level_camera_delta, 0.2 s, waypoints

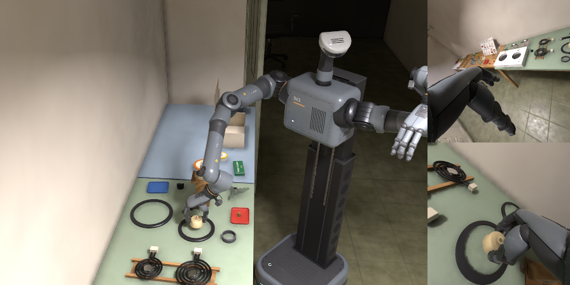R -75 1198 1354, 0 100 0, -99 0 10, 43, tips 17 14 124, 26 74 125, 6 73 125, -13 41 62. L 597 704 1131, 0 100 0, 73 0 68, 96, tips 17 13 122, 29 -106 123, 6 -107 125, -18 -107 121. Camera 1250, 0 52 85, 100 0 0

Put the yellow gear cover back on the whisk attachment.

R503420525500500500486t501512499i500494499m500494499r500500496 L500500500500499500500
